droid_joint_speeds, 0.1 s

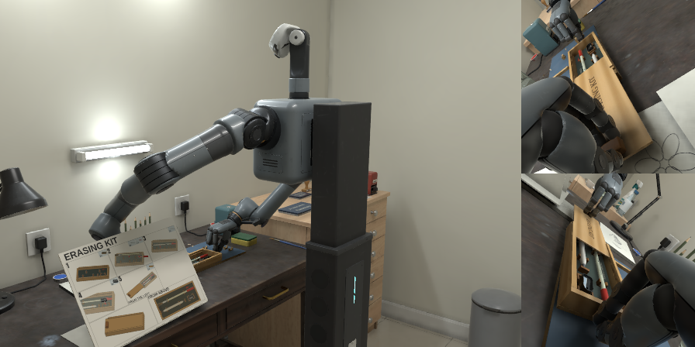R joints 40 47 -93 84 7 16 38, 457 -23 31, 8 34 -93, 22 91 36, 0, tips 14 38 122, 24 48 124, 6 44 69, -13 41 61. L joints 15 71 -44 89 118 -54 -91, 420 353 52, -1 -6 -100, -12 99 -6, 9, tips 16 -35 123, 25 -60 125, 6 -61 124, -14 -43 56. Torso joints 756. Base. Camera -901 1301 696, 64 -75 -19, -76 -65 0

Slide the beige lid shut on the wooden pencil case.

[0.00, 0.00, 0.00, 0.00, 0.00, 0.00, 0.00, 1.00, 0.000, 0.000, 0.000, 0.000, 0.000, 0.000, 0.000, 0.000, 0.000, 0.000, 0.000, 0.000, 0.07, -0.09, -0.11, 0.25, -0.26, 0.20, 0.36, 1.00, 0.000, 0.000, 0.000, 0.000, 0.000, 0.000, 0.000, 0.000, 0.000, 0.000, 0.000, 0.000, 0.000, 0.000, 0.000, 0.00]
